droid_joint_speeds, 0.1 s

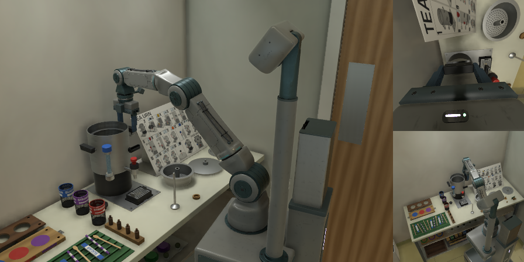R joints 5 38 -15 58 10 85 83, 659 -130 249, 0 1 -100, -98 18 0, 69. Torso joints 420. Base. Camera -273 1097 842, 41 -83 -38, -90 -44 -1

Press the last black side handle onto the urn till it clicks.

[0.00, 0.00, 0.00, 0.02, 0.00, -0.02, 0.00, 0.46, 0.000, 0.000, 0.000, 0.00]
